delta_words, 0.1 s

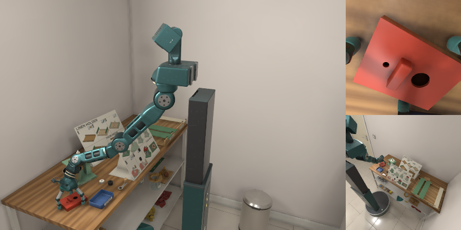R -551 1003 1194, -1 100 0, 65 0 76, 123, tips 0 -69 153, 61 35 153, -60 35 153. Base. Camera 1861, 1 37 93, 100 -2 0

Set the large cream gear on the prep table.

R up 2 open 1t500499499i500500500m500500500 B500500500
